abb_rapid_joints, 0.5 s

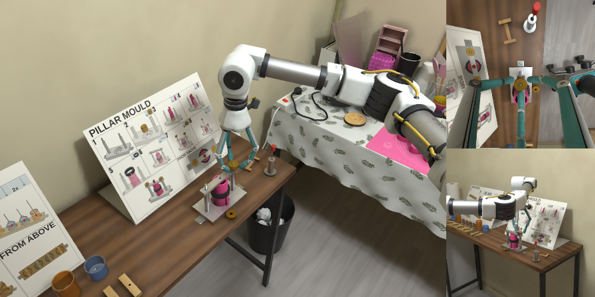R joints 82 64 -73 79 -96 96 61, 568 -426 127, 1 0 -100, -68 74 0, 35, tips 0 -24 200, 21 12 199, -21 12 200. Torso joints 341. Base. Camera 279 223 798, 34 -68 -65, -90 -45 0
MoveAbsJ [82.3,64.3,-73.1,78.6,-96.2,96.2,60.7], vmax, fine, tool0;
g_MoveTo 34.8;
Set_thumb [0.0,-23.7,199.8];
Set_index [20.6,11.7,199.5];
Set_middle [-20.5,12.4,199.7];
Set_torso [341.3];
Set_base [0.0,0.0,0.0];

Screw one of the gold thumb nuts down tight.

MoveAbsJ [83.3,64.4,-74.6,78.5,-95.6,95.7,-11.1], vmax, fine, tool0;
g_MoveTo 34.5;
Set_thumb [0.0,-23.8,199.7];
Set_index [20.4,12.1,199.4];
Set_middle [-21.1,12.1,199.6];
Set_base [0.0,0.1,0.0];
